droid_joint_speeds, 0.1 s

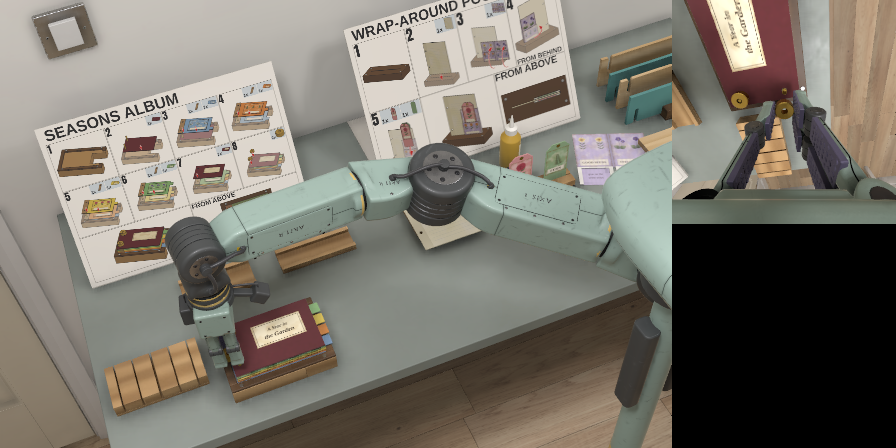R joints -44 103 -95 49 -77 95 -163, 468 630 103, 0 0 -100, -97 23 0, 20. Torso joints 617. Base. Camera -391 688 1337, 62 -19 -76, -39 -92 -9

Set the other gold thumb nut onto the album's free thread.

[0.06, 0.00, 0.01, 0.13, 0.00, -0.03, 0.06, 0.90, 0.000, 0.000, 0.000, 0.00]
